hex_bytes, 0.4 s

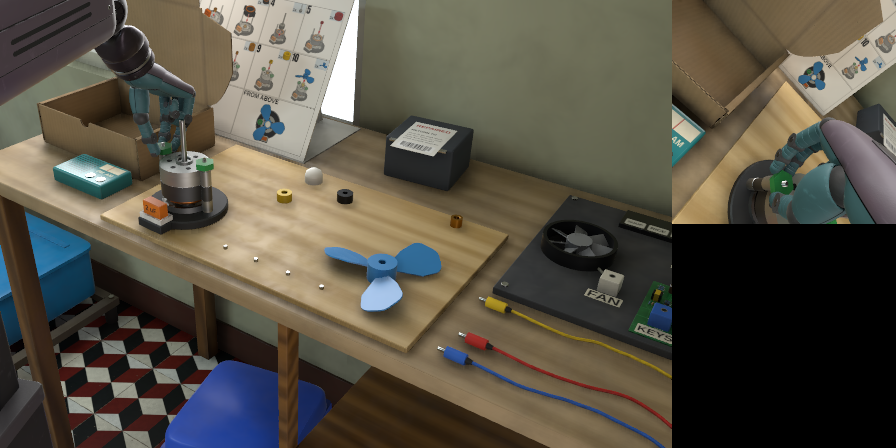R -249 479 1019, 3 98 -17, 49 14 86, 17, tips 11 29 124, 24 59 124, 6 65 125, -10 43 56, -22 42 51. Base. Camera 583, 2 51 86, 100 -3 0

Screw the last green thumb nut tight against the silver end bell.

7FE7F67F7800800800A4E78B66C8458228F181C82390F8368067EE821800800800800800800
